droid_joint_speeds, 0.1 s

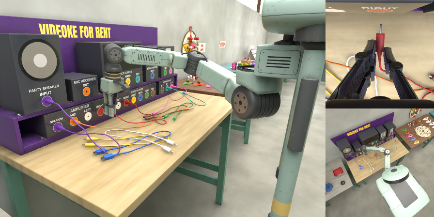R joints 40 103 -82 94 96 -92 56, 780 77 69, 14 0 -99, -1 -100 0, 13. Torso joints 560. Base. Camera 130 733 369, 49 -82 -31, -86 -52 1

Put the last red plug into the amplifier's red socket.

[-0.10, -0.05, -0.02, -0.23, -0.04, -0.01, -0.32, 1.00, 0.000, 0.000, 0.000, 0.00]
